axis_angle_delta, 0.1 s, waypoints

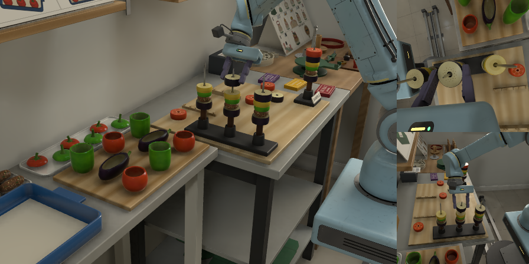R 526 1 203, 1 62 -79, 100 -2 0, 45. Camera -20 1098 636, 45 -78 -45, -86 -51 2

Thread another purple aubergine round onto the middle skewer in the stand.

position: 0.0 -0.1 -2.1; rotation: -0.82 0.01 -0.57 0.1; gripper: 3.9
